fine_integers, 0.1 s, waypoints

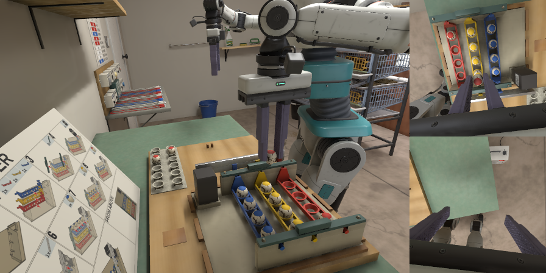R 430 -95 247, 0 0 -100, 0 -100 0, 128. L 262 516 153, 1 0 -100, 94 34 1, 25. Base. Camera 323 987 396, 15 -91 -39, -99 -13 -7
43028,-9490,24664,-31406,2,17,12800,26218,51610,15309,17951,25665,26,2484,0,0,0

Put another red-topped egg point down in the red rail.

42947,-9581,24677,-31416,1,0,12800,21515,54163,13854,17936,25741,-15,2184,0,3,-1
